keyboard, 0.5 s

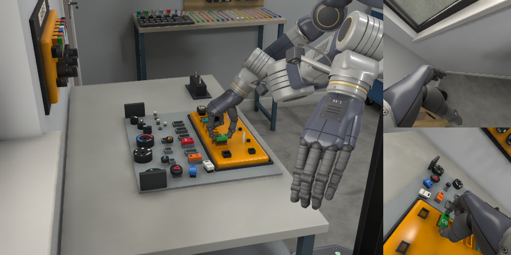R 79 601 1156, 1 100 0, -98 0 -21, 19, tips 15 23 124, 15 68 125, 6 45 62, -10 43 56, -22 42 51. L 191 391 598, 0 100 0, 58 0 82, 96, tips 15 12 123, 21 -106 124, 4 -106 125, -13 -107 122, -28 -104 102. Base. Camera 673, 0 45 90, 100 1 0

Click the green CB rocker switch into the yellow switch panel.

R> f9 w1 j1 x15
